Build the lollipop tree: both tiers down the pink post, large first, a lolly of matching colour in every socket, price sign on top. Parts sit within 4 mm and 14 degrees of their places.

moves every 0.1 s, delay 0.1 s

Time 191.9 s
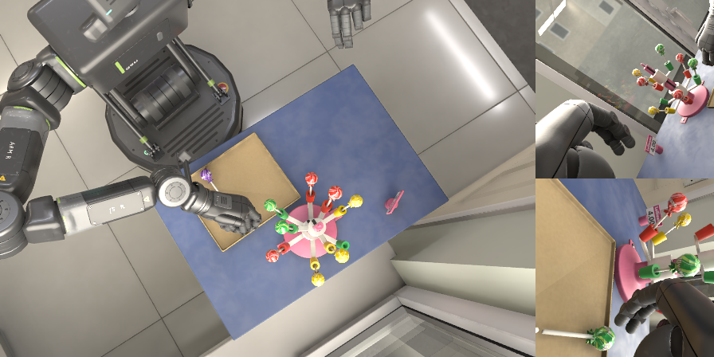C580 R481760266512586451599494514034t515522625i524571625m506572626r490540566l478539560e382690262 L536706358525587458507541591033t515477624i524429626m506429625r490460566l479461560e524719462

R500510500
R498506500
hold
hold
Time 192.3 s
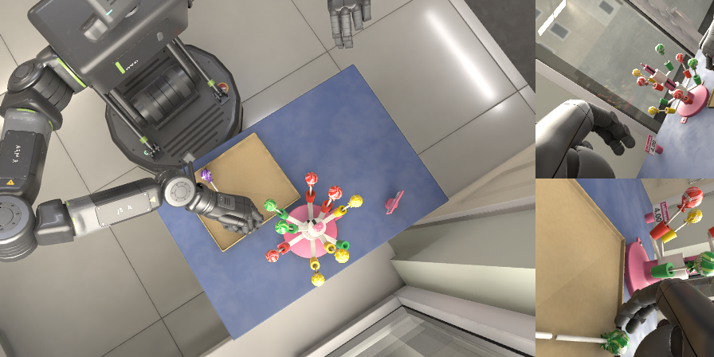C580 R482765266512586451599494513034t515522625i524571625m506572626r490540566l478539560e384693261 L536706358525587458507541591033t515477624i524429626m506429625r490460566l479461560e524719462

Rt500504500i500497500m501497500
Rt500506500i500495500m501494500
Rt500506500i500495500
Rt500505500i500495500m500494500
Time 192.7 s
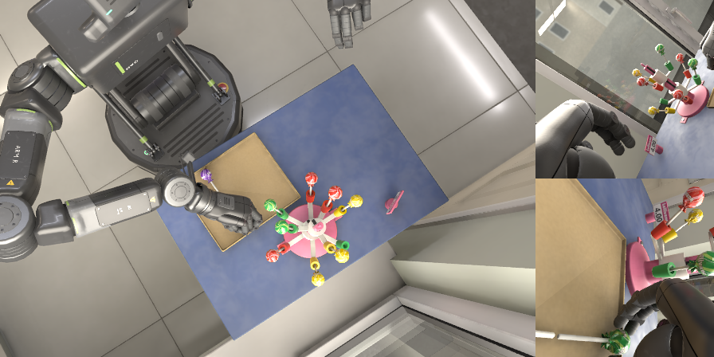C580 R482765267512586451599494514025t515527625i524567626m507567626r490540566l478539560e384693261 L536706358525587458507541591033t515477624i524429626m506429625r490460566l479461560e524719462

Rt500505500i500494500m500494500
Rt500502499i500498499m500499499
R499499500t501508498i499497499m499497498r500500499l501500499
Rt501515495i499494498m499494497r500500497l501500497
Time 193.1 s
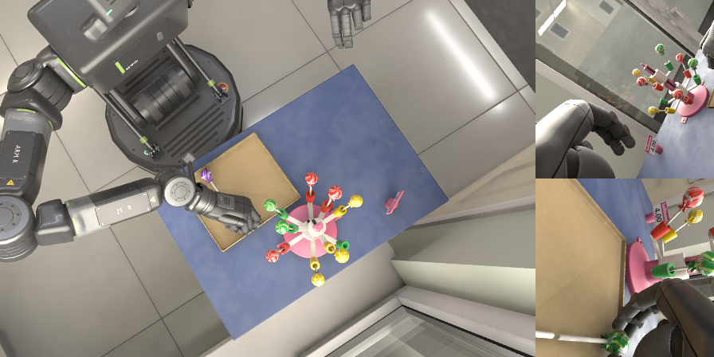C580 R482765267512586451599494514022t515528625i524565626m506565625r490540566l479539560e384693261 L536706358525587458507541591033t515477624i524429626m506429625r490460566l479461560e524719462

Rt502519495i499491498m499492497
Rt501517495i499491497m500492497r500500497l501500497
Ri498490497m500491497r500500497l501501497
Rt501514496i498491497m500493497r500500497
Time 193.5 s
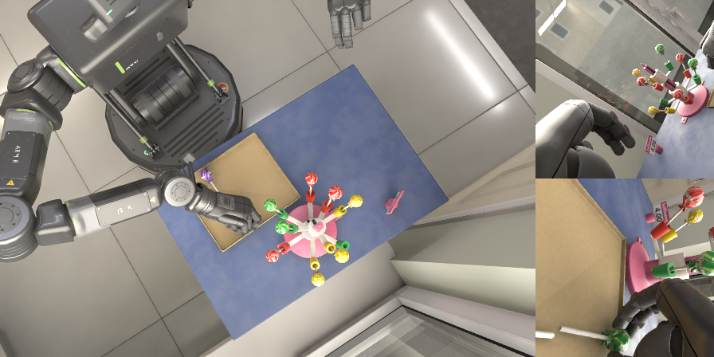C580 R482765267512586451599494513020t515530624i524565625m506564625r490540562l479539556e384693261 L536706358525587458507541591033t515477624i524429626m506429625r490460566l479461560e524719462

Rt501511497i499493498m500494498r500500497l500500498
Rr500500497l500500498
R499494500l500500498
R499487501500499500500r500501498l500501498
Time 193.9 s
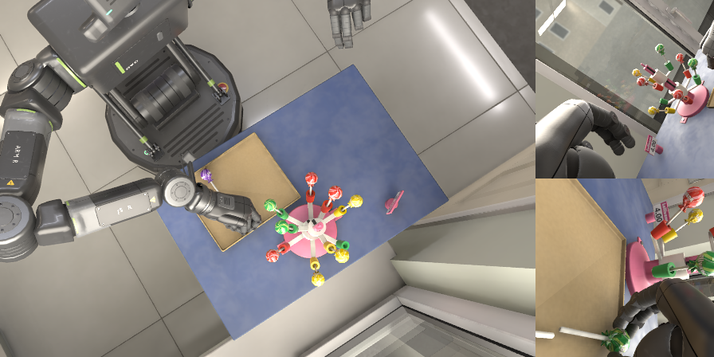C580 R482765267512586451599494514020t515529624i524565625m506564625r491540558l479540553e384693261 L536706358525587458507541591033t515477624i524429626m506429625r490460566l479461560e524719462

R500484506499496500500
R503490514499490500500e501489505
R505497522499484501500t500512497r499501499l500501499
R506500525499481501500
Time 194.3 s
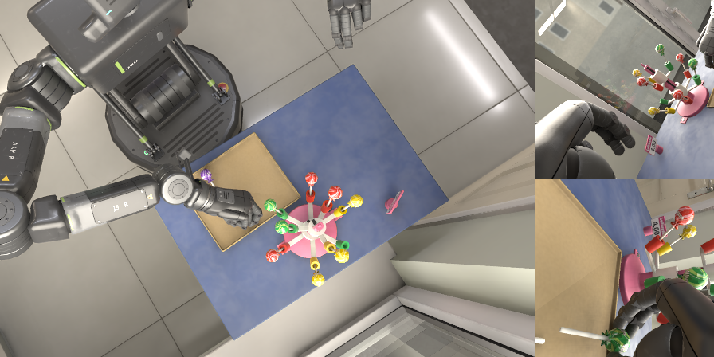C580 R484761272518586452596495526020t515529624i524565625m506564625r490541557l479541551e384689263 L536706358525587458507541591033t515477624i524429626m506429625r490460566l479461560e524719462

R506500526499480501500
R506499526498480500500r500502499l500501500
R505497525498481500500
R505495525499481501500e508488507
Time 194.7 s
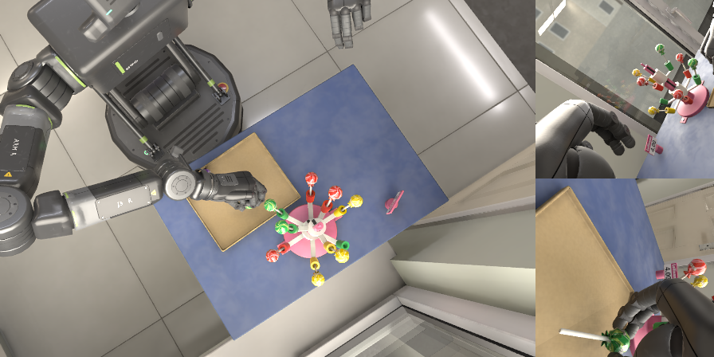C580 R487761282530585456585497552020t515529624i524565625m506564625r490542556l478542551e387686264 L536706358525587458507541591033t515477624i524429626m506429625r490460566l479461560e524719462

R505493525499480501500e507492505
R505493526499480500500e507499502
R505493527499480500500t501513497i499492498e507508497
R506492528498480501500t501512497i499493498e509513495
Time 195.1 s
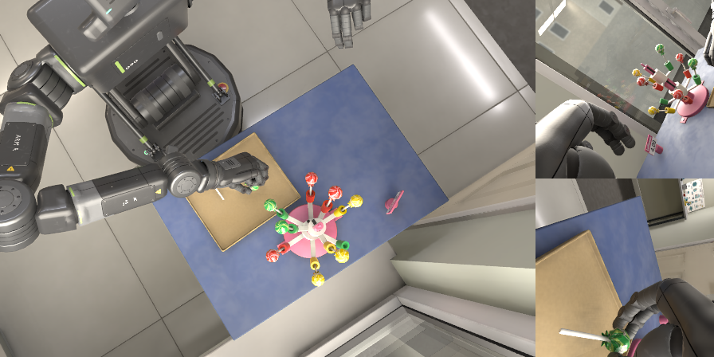C580 R490758293540585465568499573020t515529624i524565625m506564625r490543556l478542551e390685265 L536706358525587458507541591033t515477624i524429626m506429625r490460566l479461560e524719462

R506491528498481501500e510515494
R505493527499482501500e511517494
R503497521499486500500e510516495
R501507512499491500500t501513496e508513496
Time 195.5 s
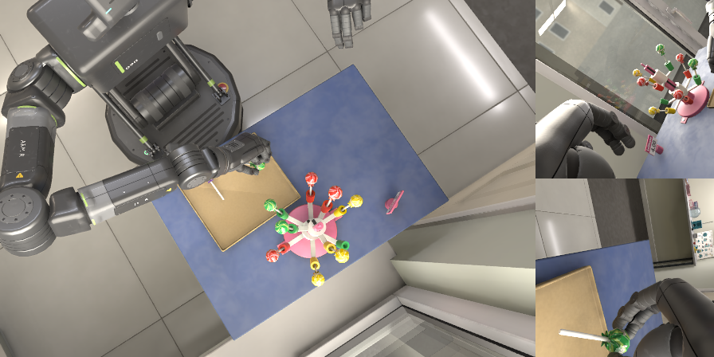C580 R493756304546585473548502588020t515529624i524565625m506564625r490543556l478542551e394691263 L536706358525587458507541591033t515477624i524429626m506429625r490460566l479461560e524718462

R500512504t501512497e506508498
R499512501e504504499
R498510500e503502500
R498508500e503502500
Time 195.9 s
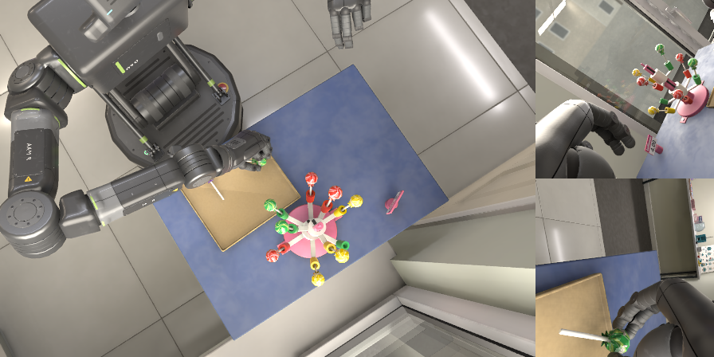C580 R493761305547584474545502589020t515529624i524565625m506564625r490543556l478542551e396693263 L536706358525587458507541591033t515477624i524429626m506429625r490460566l479461560e524718462

R498510500e503504499
R499509500e505504500
R499507500e503502500
Re502501500
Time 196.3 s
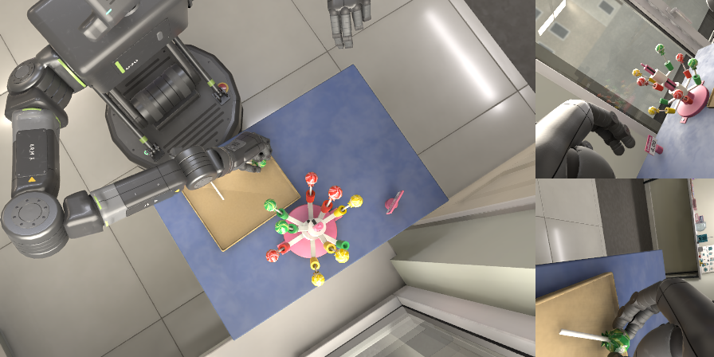C580 R493765305547584474545502589020t515529624i524565625m506564625r490543556l478542551e397694263 L536706358525587458507541591033t515477624i524429626m506429625r490460566l479461560e524718462

hold
hold
hold
R499499500t501509498i499495499m500496499
Rt500503500i500498500m500499500
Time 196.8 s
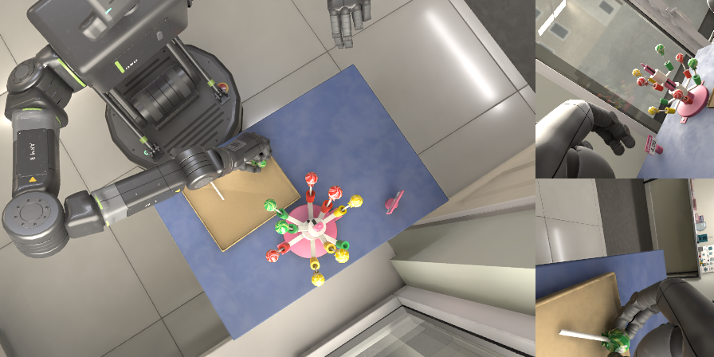C580 R493765305547584474545502589020t515529624i524565625m506564625r490543556l478542551e397694263 L536706358525587458507541591033t515477624i524429626m506429625r490460566l479461560e524718463

Rt500499500i500501500m500501500
Rt500499500i500501500
Rt500499500i500502500m500502500
Rt500498500i500503500m500502500
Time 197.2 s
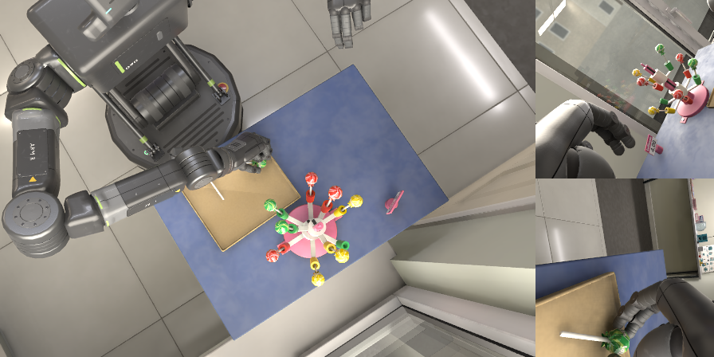C580 R493765305547584474545502589024t515527625i524566626m506565626r490543556l478542551e397694263 L536706358525587458507541591033t515477624i524429626m506429625r490460566l479461560e524718463

Rt500495500i500505500m500506500r500499501l500499501
Ri500503500r500499502l500500503
Rm500503500r500498506l500499504
Rr500499504l501498506
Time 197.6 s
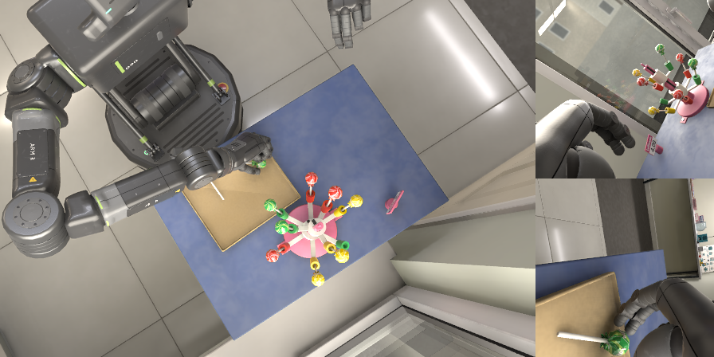C580 R493765305547584474545502589033t515523625i524571626m506571626r490542558l478542553e397694263 L536706358525587458507541591033t515477624i524429626m506429625r490460566l479461560e524718463

Ri499500500
Rr500498503l500500502
Rl500500502
Rr500499503
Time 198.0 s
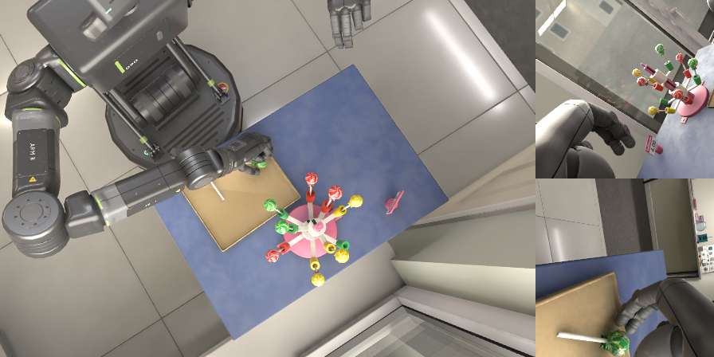C580 R493765305547584474545502589034t515522625i523571626m506571626r490539564l478540559e397694263 L536706358525587458507541591033t515477624i524429626m506429625r490460566l479461560e524718462

hold
Rr500501501
R499495500r500501501 L496501497500499501500
R499487500r500501501 L491504493501498504500
R495478496502501500500l501499500 L483510485502496507500
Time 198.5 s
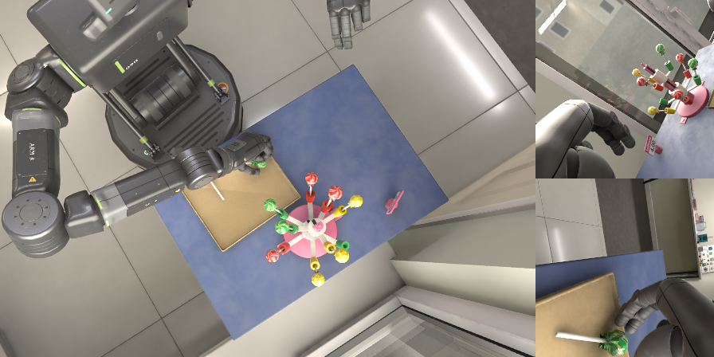C580 R493763305547584474545502589034t515522625i523571626m506571626r490540565l478540559e396694263 L535707357524588459505541591033t515477624i524429626m506429625r490460566l479461560e524718462

R487472489505503500500 L476515478503494511500
R478471479508506500500e462503492 L470521472503492514500
R470473471511509500500 L468524468503491516500
R465475466512511501500 L468527466502491517500
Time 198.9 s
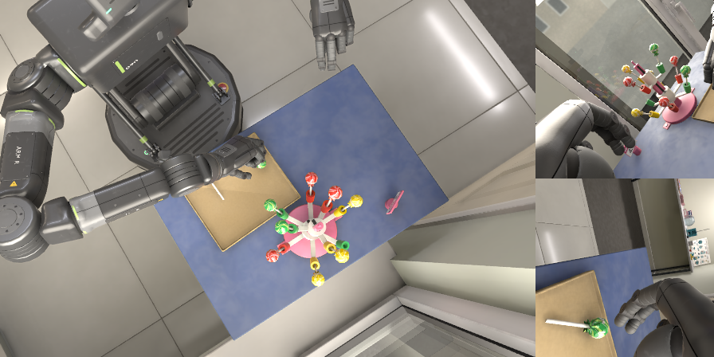C580 R487753300546586478550495586034t515522625i523571626m506571626r490540566l479539559e387695260 L525714348513592464491537592033t515477624i524429626m506429625r490460566l479461560e526714458

R463477465513512501500 L470530466501491518500
R464477465513511502500e450516499 L472532466500490518500
R464477465513511503500e456513503 L474533467499490518500
R465476464512510503500e460509506 L474534467499490518500
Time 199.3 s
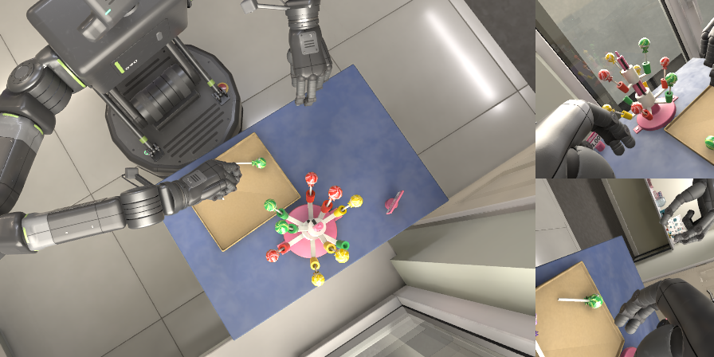C580 R473744286541590488564481575034t515522625i523571626m506571626r490540566l479539559e365701258 L513727334494594466470531590033t515477624i524429626m506429625r490460566l479461560e532708448

R465476465512510504500 L475536468499490518500
R465475465512510505500 L475536468498490517500
R466475465512510505500 L476537469498490517500
R466475465511509505500e480503507 L477536470498490517500
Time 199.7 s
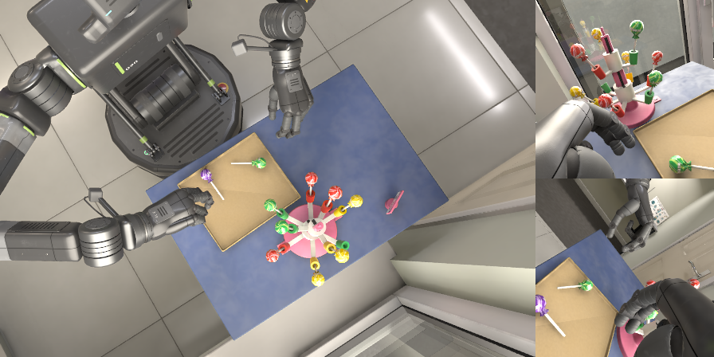C580 R456733269535594500576472559034t515522625i523571626m506571626r490540566l479539559e347706262 L501744319474589462450521584033t515477624i524429626m506429625r490460566l479461560e538707428

R466475465511509505500e482502507 L479535472498490516500
R465475466511509504500e484501507 L482529477498491513500
R466476467511509503500e485502507 L487520484499494509500
R466475467510509502500 L493510491499496506500
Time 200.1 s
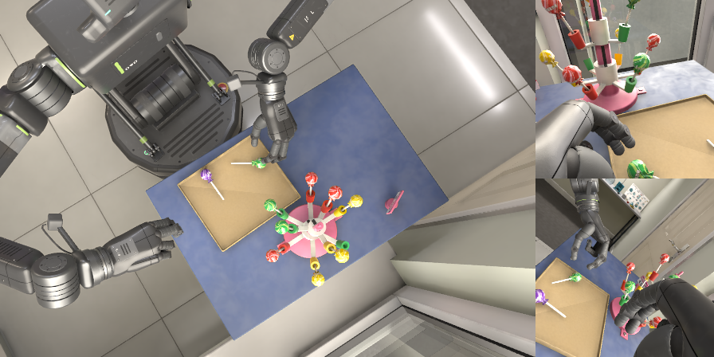C580 R442724255531595511584468544034t515522625i523571626m506571626r490540566l479539559e340707265 L493756309463582457437512577033t515477624i524429626m506429625r490460566l479461560e541713413

R465475467510510501500
R465476467509510499500 L500500501
R464476467509510498500
R465477468508509498500
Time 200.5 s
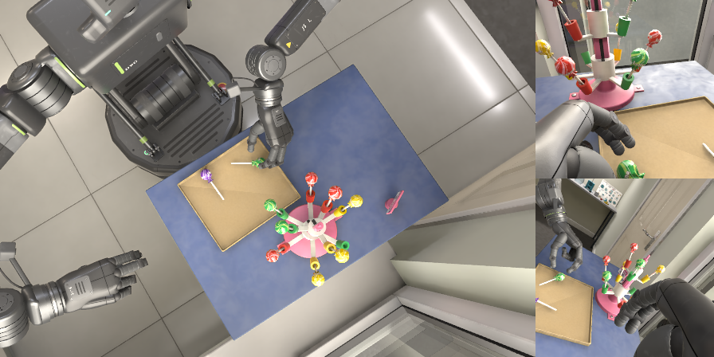C580 R427714241534592520589462526034t515522625i523571626m506571626r490540566l479539559e336709267 L492757308461581456436510576033t515477624i524429626m506429625r490460566l479461560e541714412

R468478471508509499500e498496502 L500499501
R475482477506507499500e500495501
R482486484504505499500e501494501
R490492491502503500500e502496500
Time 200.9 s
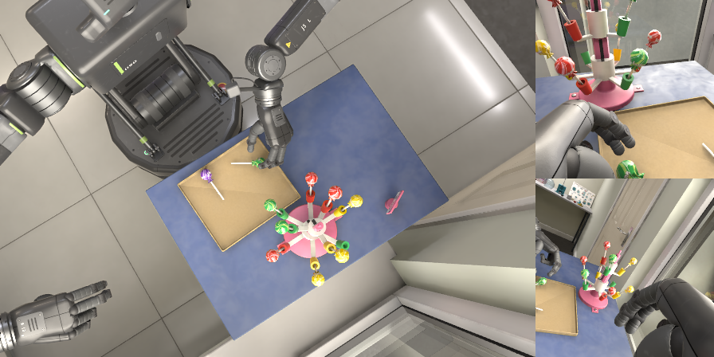C580 R416707231538589525590458513034t515522625i523571626m506571626r490540566l479539559e335708268 L492757308461581456436510576033t515477624i524429626m506429625r490460566l479461560e541714412

R496495497e502499499
hold
hold
hold
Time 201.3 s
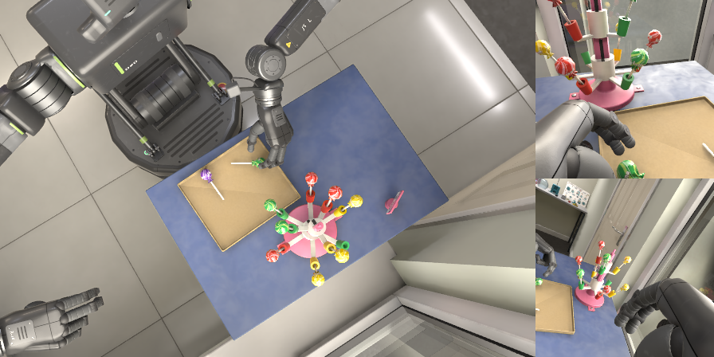C580 R415706230538589525590458512034t515522625i523571626m506571626r490540566l479539559e335707268 L492757308461581456436510576033t515477624i524429626m507429625r490460566l479461560e541714412

hold
hold
R501499502 L501499502
R502498503 L502499502
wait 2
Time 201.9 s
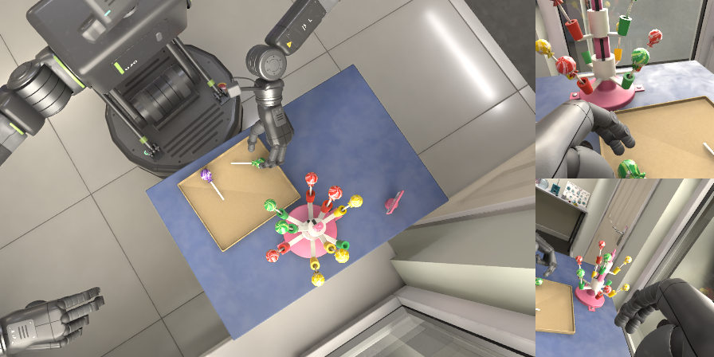C580 R416706230538589525590458512034t515522625i523571626m506571626r490540566l479539559e335707268 L493757308461581456436510576033t515477624i524429626m506429625r490460566l479461560e541714412

hold
L501503499
L503508497
L504513496500501500500
L504514497
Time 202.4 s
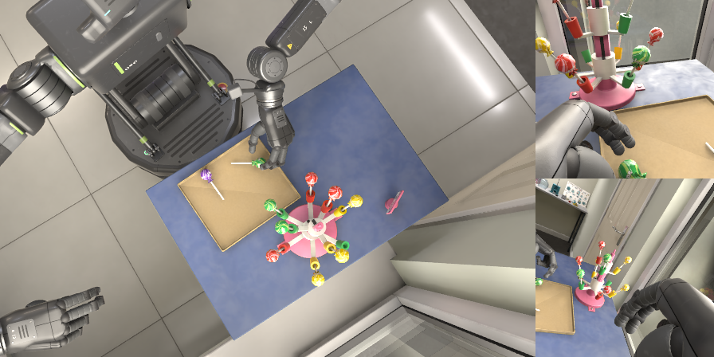C580 R416706230538589524590458512034t515522625i523571626m506571626r490540566l479539559e335707268 L493760307461581457436510576033t515477624i524429626m507429625r490460566l479461560e541716411

L502513499
L500510500
L500506501
hold
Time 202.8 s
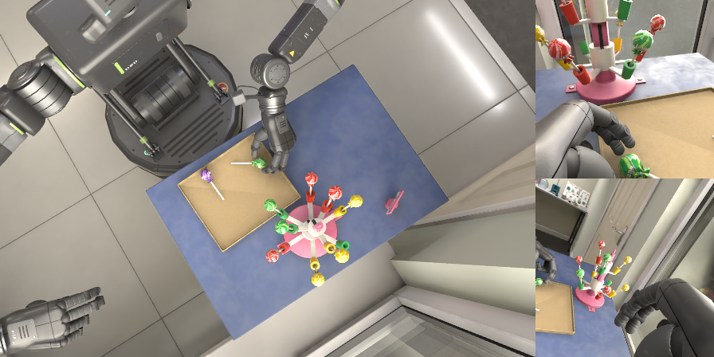C580 R416706230538589524590458512034t515522625i523571626m506571626r490540566l479539559e335707268 L494765306461581457437510577033t515477624i524429626m506429625r490460566l479461560e542719411

hold
Lt500497500i500504500m500503500
Lt500495500i500506500m500505500
Lt500495500i500506500m500505500
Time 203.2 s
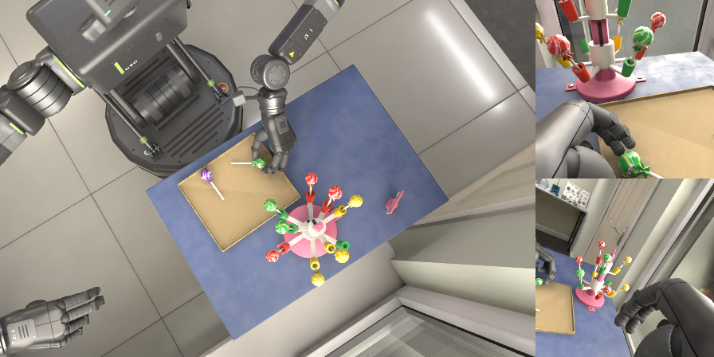C580 R416706230538589524590458512034t515522625i523571626m506571626r490540566l479539559e335707268 L494765306461581457436510577028t515475624i524433626m506432625r490460566l479461560e542719411

Lt500496500i500506500m500505500
Lt500501500i500501500m500505500
Lt500499499i500503499m500501499
Lt501491498i499505498m500502498l500500499
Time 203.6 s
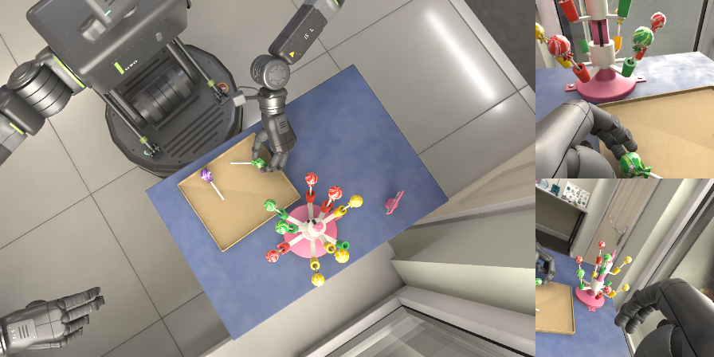C580 R416706230538589524590458512034t515522625i523571626m506571626r490540566l479539559e335707268 L494765306461581457436510577025t515475625i524435626m507436626r490460566l479461560e542719411

Lt501484496i499508498m500504498r500500497l501500497
hold
Lm499505499r500500497l501499497
Lm499506498r500500497l501499497
